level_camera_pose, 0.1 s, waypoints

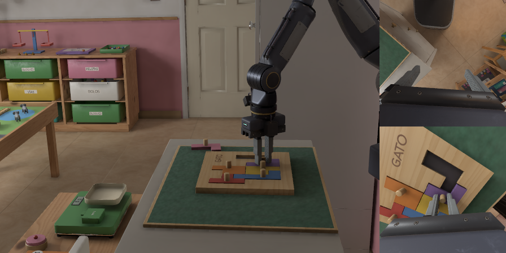R 183 515 1388, 0 100 0, 90 0 44, 20. L 423 287 893, 0 100 0, 56 0 -83, 110. Base. Camera 557, -1 29 96, 100 3 0
R546629597500600500590500544020 L606572473500600500556500417110 B500500500

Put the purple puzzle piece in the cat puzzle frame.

R546629597500600500590500543030
